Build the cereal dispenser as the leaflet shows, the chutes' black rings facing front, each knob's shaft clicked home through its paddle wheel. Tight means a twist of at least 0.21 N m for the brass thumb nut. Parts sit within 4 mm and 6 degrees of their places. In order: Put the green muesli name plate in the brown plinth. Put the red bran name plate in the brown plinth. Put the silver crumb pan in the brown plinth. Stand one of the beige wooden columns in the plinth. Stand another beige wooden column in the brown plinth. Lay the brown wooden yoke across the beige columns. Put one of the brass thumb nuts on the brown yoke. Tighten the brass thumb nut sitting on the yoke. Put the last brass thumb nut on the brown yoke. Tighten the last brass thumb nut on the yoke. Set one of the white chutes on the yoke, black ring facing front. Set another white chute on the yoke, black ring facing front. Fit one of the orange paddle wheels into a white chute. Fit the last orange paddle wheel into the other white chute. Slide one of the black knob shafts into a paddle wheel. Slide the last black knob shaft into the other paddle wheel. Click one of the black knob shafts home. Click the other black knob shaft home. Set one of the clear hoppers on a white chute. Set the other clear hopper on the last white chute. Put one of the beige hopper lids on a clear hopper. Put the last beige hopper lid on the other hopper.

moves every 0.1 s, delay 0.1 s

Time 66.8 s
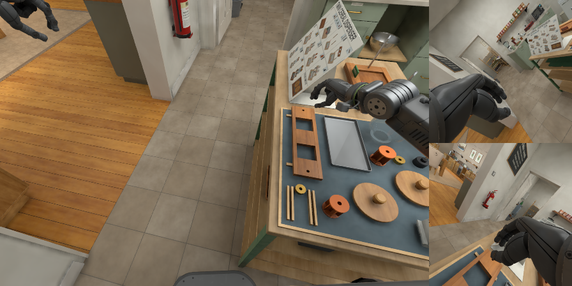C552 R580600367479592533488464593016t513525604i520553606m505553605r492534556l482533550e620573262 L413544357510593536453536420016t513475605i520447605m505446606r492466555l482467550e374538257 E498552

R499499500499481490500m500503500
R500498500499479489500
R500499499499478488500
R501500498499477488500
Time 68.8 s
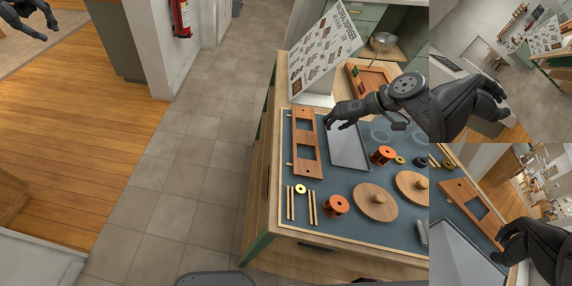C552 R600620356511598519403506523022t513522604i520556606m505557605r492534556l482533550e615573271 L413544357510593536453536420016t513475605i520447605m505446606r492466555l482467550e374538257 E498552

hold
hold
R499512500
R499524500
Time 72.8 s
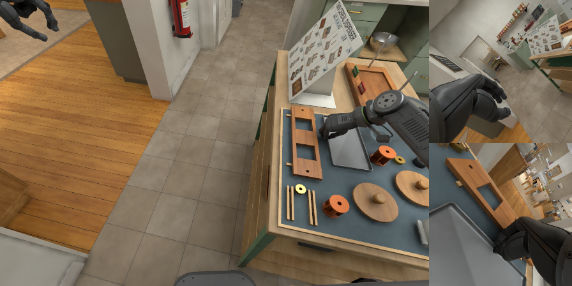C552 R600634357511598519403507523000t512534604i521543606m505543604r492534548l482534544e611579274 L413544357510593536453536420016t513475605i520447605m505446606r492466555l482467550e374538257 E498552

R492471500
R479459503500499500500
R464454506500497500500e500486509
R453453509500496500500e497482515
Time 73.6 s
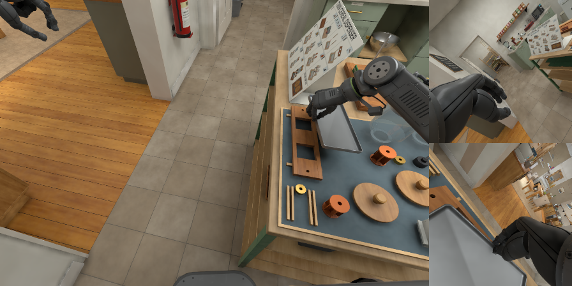C552 R578609362510598519402507517000t513533604i521542605m505543604r491535547l482535543e611569280 L413544357510593536453536420016t513475605i520447605m505446606r492466555l482467550e374538257 E498552

R445454509500495500500e484472526
R445454510501495500500e480471529
R445454510501496500500e477468530
R445454510500496499500e474467528
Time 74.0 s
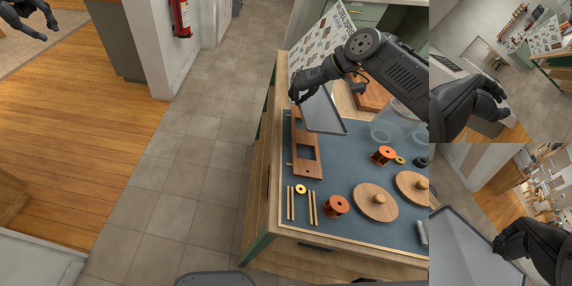C552 R560595366509598520401507511000t513533604i521542605m505543604r491535547l482535543e606560289 L413544357510593536453536420016t513475605i520447605m505446606r492466555l482467550e374538257 E498552

R445453509500496499500e471463529
R445453509500495500500e466463528
R445453509501495500500e464462525
R445454509501495500500e459462525
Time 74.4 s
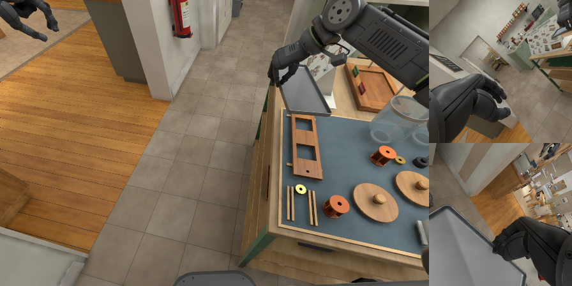C552 R542581370508598520400507506000t513533604i521542605m505543604r491535547l482535543e596548297 L413544357510593536453536420016t513475605i520447605m505446606r492466555l482467550e374539257 E498552

R445454510501495499500e454461522
R446453510500496499500e449461520
R446453509500496500500e445462517
R446453509501496500500e440464514
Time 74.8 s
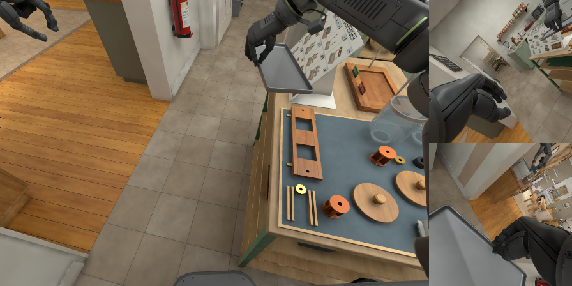C552 R525567374507598520400507501000t513533604i521542605m505543604r491535547l482535543e581536304 L413544356510593536453536420016t513475605i520447605m505446606r492466555l482467550e375539257 E498552

R448456508501496500500e436468511
R462467505
R479480502501498499500
Rt508543466m498482488r500501500
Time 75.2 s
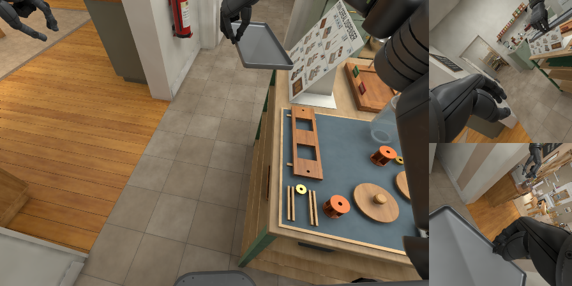C552 R512555377506598521400507498000t513533604i521542605m505543604r491535547l482535543e566528307 L413544356510593536453536420016t513475605i520447605m505446606r492466555l482467550e375538257 E498552

hold
hold
hold
hold
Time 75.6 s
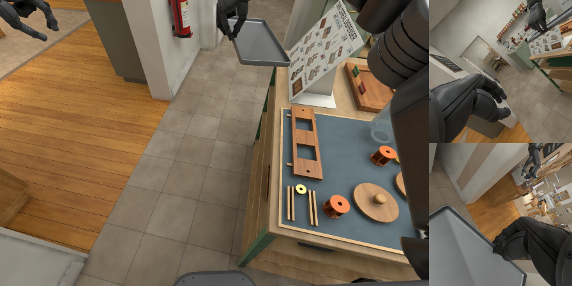C552 R511555377506598521400507497000t513533604i521542605m505543604r491536547l482535543e565527307 L413544356510593536453536420016t513475605i520447605m505446606r492466555l482467550e375538257 E498552

B503505496
B508514488
B513523480
B519532473
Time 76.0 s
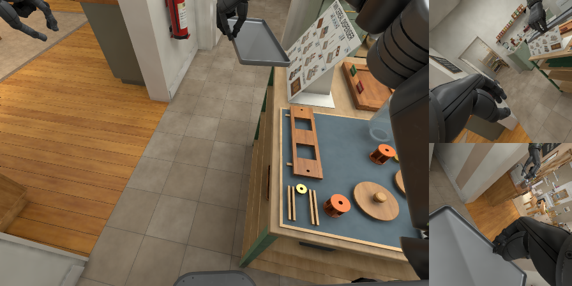C552 R511555377506598521400507497000t513533604i521542605m505543604r491536547l482535543e563527308 L413543357510593536453536420016t513475605i520447605m505446606r492466555l482467550e373539258 E498552

B524540466
B528546460
B530550456
B533553453
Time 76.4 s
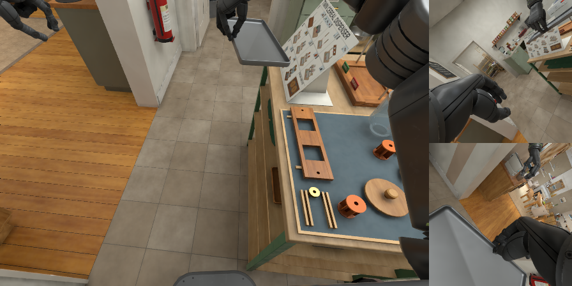C552 R511555377507598521400507497000t513533604i521542605m505543604r491536547l482535543e565527307 L413544357510593536453536420016t513475605i520447605m505446606r492466555l482467550e375538257 E498552

B534555452
B534556452
B533555453
B532551455
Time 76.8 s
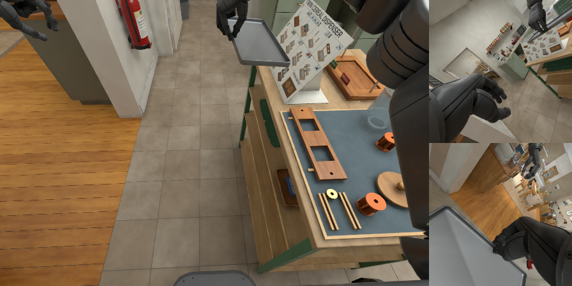C552 R511555377507598521400507497000t513533604i521542605m505543604r491536547l482535543e565527307 L413544357510593536453536420016t513475605i520447605m505446606r492466555l482467550e375538257 E498552

B529546459
B525541464
B520534471
B515525478
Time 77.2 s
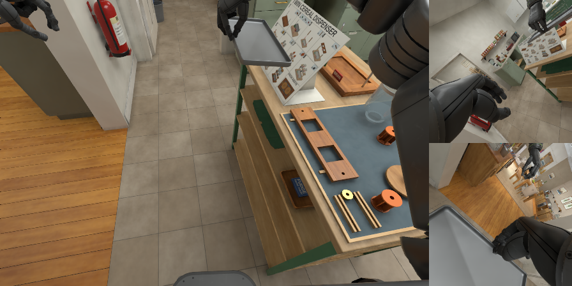C552 R511555376507598521400507497000t513533604i521542605m505543604r491536547l482535543e566527306 L414544356510593536453536420016t513475605i520447605m505446606r492466555l482467550e376538256 E498552

B509516486
B504507494
B503502497
B507502495
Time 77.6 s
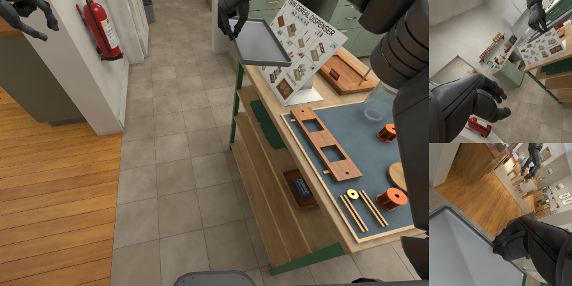C552 R512555376507598521400507497000t513533604i521542605m505544604r491536547l482535543e566527307 L414544356510593536453536420016t513475605i520447605m505446606r492466555l482467550e375538256 E498552

B513504490
B520506485
B526509481
Ri491474484m498483489 B531511478
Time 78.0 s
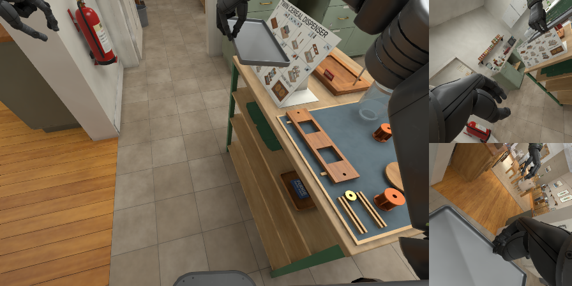C552 R511555377506598521400507497000t513533604i521542605m505543604r491536547l482535543e564528308 L413544357510593536453536420016t513475605i520447605m505446606r492466555l482467550e375538258 E498552

B536511475
B540512471
B544513468
B547514465
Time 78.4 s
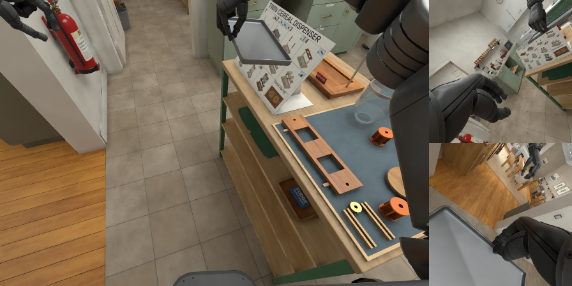C552 R511555377507597521400507497000t512534604i520542606m506544604r491536547l482535543e565527308 L413544357510593536453536420016t513475605i520447605m505446606r492466555l482467550e375538257 E498552

B550515463
B552516462
B554517461
B555517460
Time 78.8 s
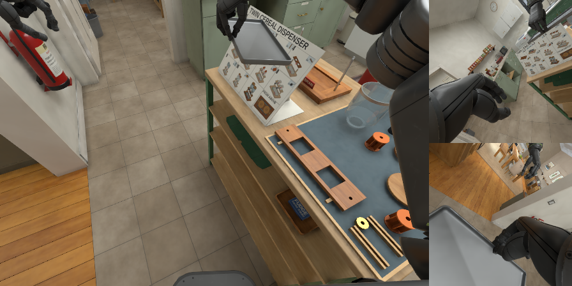C552 R511555377507598521400507497000t512534604i520542606m506544604r491536547l482535543e565527307 L413544357510593536453536420016t513475605i520447605m505446606r492466555l482467550e375538257 E498552

B556516460
B555516460
B554516461
B552516462
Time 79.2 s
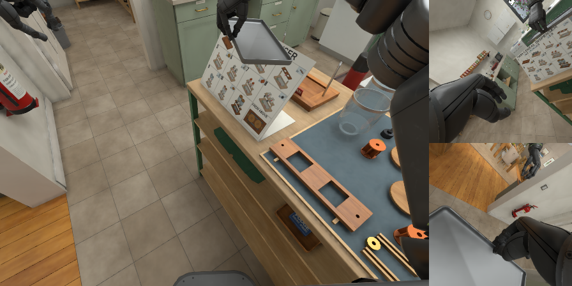C552 R511555377507598521400507497000t512534604i520542606m506544604r491536547l482535543e565527307 L413544356510593536453536420016t513475605i520447605m505446606r492466555l482467550e375538256 E498552

B549515464
B546514466
B543513469
B539512472
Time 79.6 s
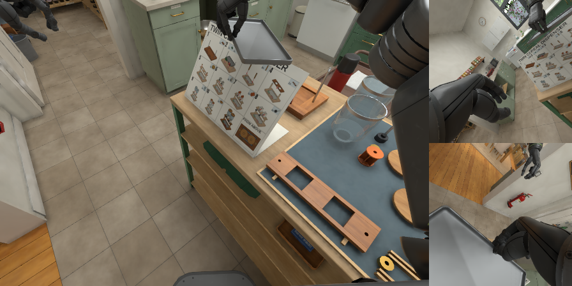C552 R511555376507598521400507497000t512534604i520542606m506544604r491536547l482535543e566527306 L413544356510593536453536420016t513475605i520447605m505446606r492466555l482467550e375538256 E498552

B534510475
B529509478
B524508482
B519506486
